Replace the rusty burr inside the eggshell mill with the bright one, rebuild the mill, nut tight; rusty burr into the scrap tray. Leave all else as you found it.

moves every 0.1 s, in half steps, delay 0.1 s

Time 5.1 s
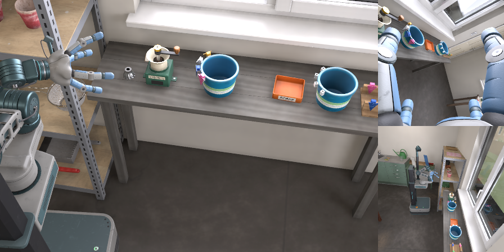C552 R424768524586528543550474418160t500407658i593500658m500593658r407500658e346785449

hold
B500500498
B500500492
B500500484
B500500475
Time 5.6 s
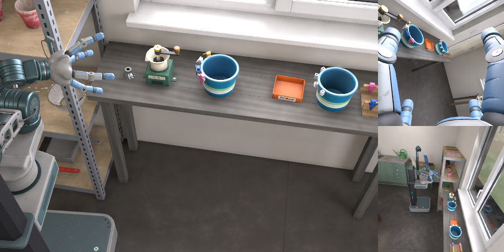C552 R425768523586528542549474417160t500407658i593500658m500593658r407500658e346785449

B500500468
R501500498 B500500461
B500500455
B500500448
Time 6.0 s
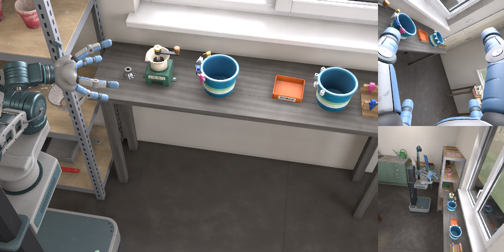C552 R432768515590528533540474412160t500407658i593500658m500593658r407500658e345785449

B500500442
B500500437
B500500433
B500500429
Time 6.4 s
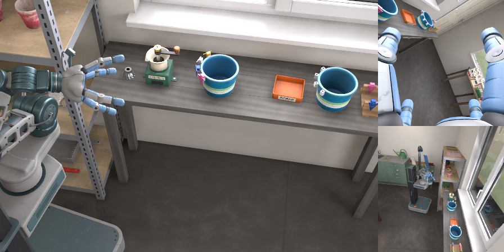C552 R441768498595528516523474406160t500407658i593500658m500593658r407500658e344786450

B500500425
R501500498 B500500422
B500500420
B500500419
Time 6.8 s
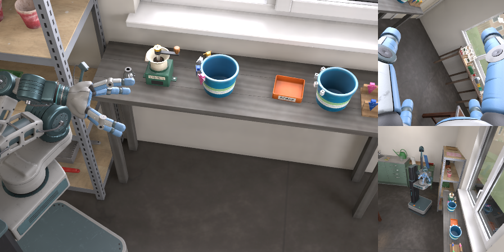C552 R449768476596528493501474404160t500407658i593500658m500593658r407500658e343786451

B500500419
B500500419
B500500419
B500500421
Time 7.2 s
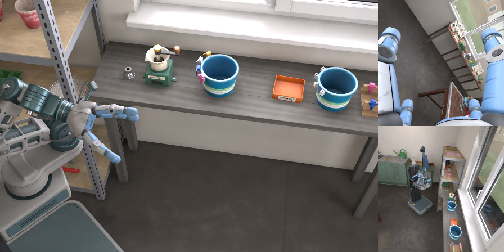C552 R451768450591528470477474406160t500407658i593500658m500593658r407500658e342786453

B500500424
B500500428
B500500432
B500500437
